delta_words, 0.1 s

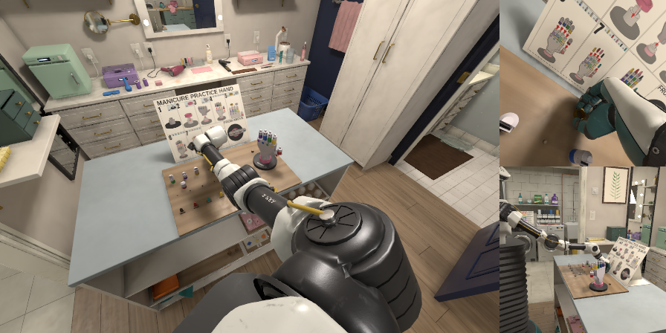R -186 653 676, 0 100 0, -47 0 88, 17, tips 15 30 124, 21 61 125, 4 62 125, -12 57 122, -28 59 109. Base. Head -48 46. Camera 677, 1 73 69, 100 -1 0

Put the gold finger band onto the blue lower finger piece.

R right 1 down 1 near 1 tipaway 0 close 15t501511497i500494499m500498499r500500500l500500500 B500500500 E501500
